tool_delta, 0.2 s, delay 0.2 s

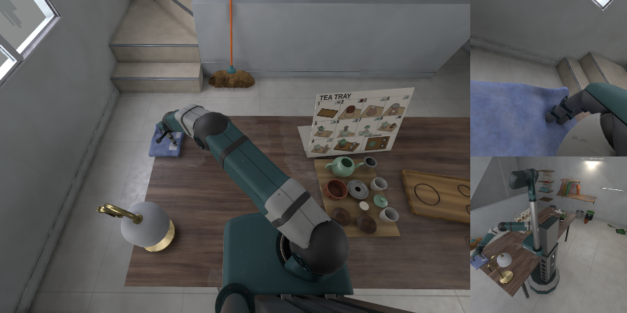R -331 822 587, 1 100 -2, -67 2 74, 93, tips 16 -7 123, 21 95 126, 4 106 126. Base. Head 0 60. Camera 848, 0 87 50, 100 0 0

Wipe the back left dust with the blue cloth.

R526476504501500496498t500500501i500496501m500501500 B500500500
